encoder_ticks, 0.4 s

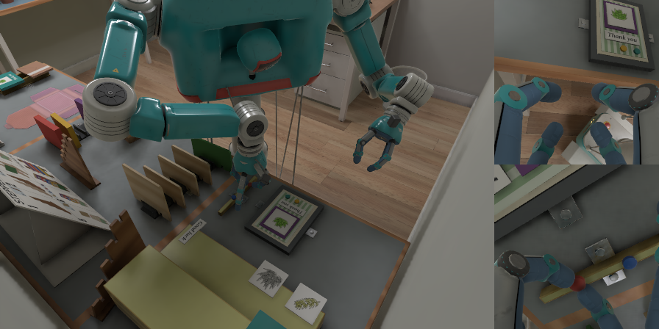R joints 75 30 -91 111 -108 75 44, 329 -71 36, 0 -2 -100, -58 -82 2, 9, tips 0 -12 110, 83 0 118, 0 11 111, -83 0 118. L joints 2 29 -2 124 -116 80 -62, 390 218 99, 36 -66 -66, -11 -73 67, 39, tips 0 26 123, 26 0 123, 0 -26 123, -27 0 123. Torso joints 475. Camera 930 -203 691, -71 15 -68, 24 97 -3
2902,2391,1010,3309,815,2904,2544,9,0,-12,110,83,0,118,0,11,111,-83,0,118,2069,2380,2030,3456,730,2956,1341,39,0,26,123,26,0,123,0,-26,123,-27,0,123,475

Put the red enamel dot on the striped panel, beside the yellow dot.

2951,2239,1030,3068,872,2906,2323,0,0,-10,109,83,0,118,0,7,108,-83,0,119,2069,2380,2030,3457,730,2956,1341,39,0,27,123,26,0,123,0,-27,123,-27,0,123,475
